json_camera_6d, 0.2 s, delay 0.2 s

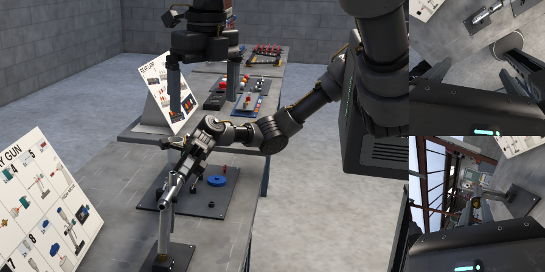R -58 98 1039, -21 35 -91, -51 75 41, 18. L 0 -64 769, -2 93 36, 82 -19 54, 110. Base. Camera 624, 2 -93 -36
{"right": {"position": [-0.058, 0.098, 1.039], "rotation": [-0.831, -0.556, -0.019, -0.514, 0.754, 0.409], "gripper": 0.018}, "left": {"position": [0.000, -0.064, 0.769], "rotation": [-0.574, -0.304, 0.760, 0.819, -0.195, 0.540], "gripper": 0.110}, "base": [0.000, 0.000, 0.000]}

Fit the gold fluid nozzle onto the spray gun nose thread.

{"right": {"position": [-0.057, 0.099, 1.039], "rotation": [-0.907, 0.280, 0.313, 0.365, 0.896, 0.255], "gripper": 0.000}, "left": {"position": [0.001, -0.065, 0.769], "rotation": [-0.574, -0.304, 0.760, 0.819, -0.194, 0.540], "gripper": 0.110}, "base": [0.000, 0.000, 0.001]}
